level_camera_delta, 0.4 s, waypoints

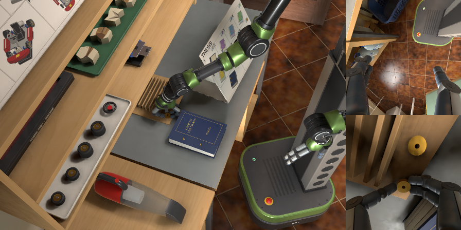R -137 1476 958, 1 100 0, 99 -1 13, 21, tips 0 -20 129, 12 18 130, -12 18 131. L 412 1366 668, -27 96 -6, 94 28 22, 126, tips 0 75 145, 12 -74 147, -12 -74 147. Base. Camera 1485, -6 84 55, 100 8 0

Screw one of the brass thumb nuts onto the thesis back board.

R502503500500501501480t500509497i500493498m500492498 L500500500 B500500500
